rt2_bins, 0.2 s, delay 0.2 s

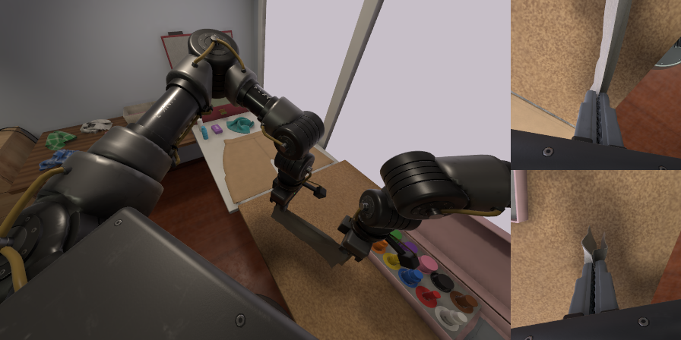R 387 -91 970, 0 0 -100, -98 18 0, 2. L 423 108 968, 0 0 -100, -98 18 0, 2. Base. Head 30 47. Camera 119 42 1462, 59 34 -73, 50 -87 0

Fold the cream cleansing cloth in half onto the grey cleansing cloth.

0 128 128 128 128 128 128 255 128 127 128 128 128 128 255 128 128 110 128 128
